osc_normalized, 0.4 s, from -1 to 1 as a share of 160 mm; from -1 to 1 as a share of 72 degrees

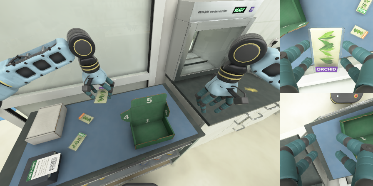R 386 -272 1196, -7 0 -100, 0 100 0, 34, tips 19 -25 131, 19 25 131, -19 25 131, -19 -25 131. L 462 171 1194, 6 0 -100, 0 100 0, 55, tips 18 35 131, 19 -36 131, -19 -35 131, -19 35 131. Base. Head 0 45. Camera 136 0 1524, 71 0 -71, 0 -100 0

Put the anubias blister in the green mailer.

[0.000, 0.000, 0.000, 0.000, 0.000, 0.000, 0.39, 0.000, 0.000, 0.000, 0.000, 0.000, 0.000, 0.000, 0.000, 0.000, 0.000, 0.000, 0.000, 0.000, 0.000, 0.000, 0.000, 0.000, 0.000, 0.28, 0.000, 0.000, 0.000, 0.000, 0.000, 0.000, 0.000, 0.000, 0.000, 0.000, 0.000, 0.000, -0.087, 0.267, 0.203, 0.000, 0.000]
